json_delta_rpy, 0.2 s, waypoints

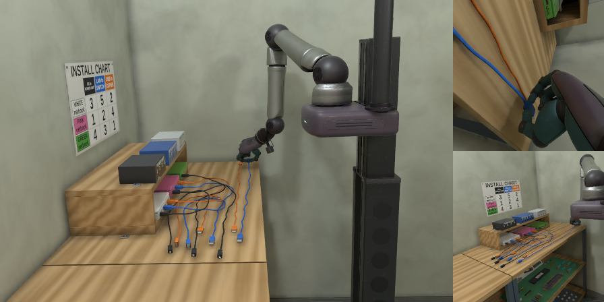R 346 -374 30, 1 -57 -82, 100 2 0, 3, tips 18 33 106, 18 59 108, 7 44 64, -10 41 57, -22 41 52. Base. Camera 341 1432 496, 5 -97 -22, -100 -4 -5

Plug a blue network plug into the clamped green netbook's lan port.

{"arm": {"position": {"x": 34.0, "y": 15.8, "z": 14.3}, "rotation": {"roll": 0.1, "pitch": 0.0, "yaw": 10.5}, "grip": 0.00, "thumb": {"thumb_x": 0.1, "thumb_y": 4.0, "thumb_z": -2.0}, "index": {"index_x": 1.0, "index_y": -5.1, "index_z": -2.9}, "middle": {"middle_x": 0.0, "middle_y": 0.2, "middle_z": 0.0}, "ring": {"ring_x": -0.1, "ring_y": 0.2, "ring_z": -0.3}, "little": {"little_x": 0.3, "little_y": 0.0, "little_z": -0.3}}, "base": {"forward": 0.1, "left": 0.0, "turn_left": 0.0}}
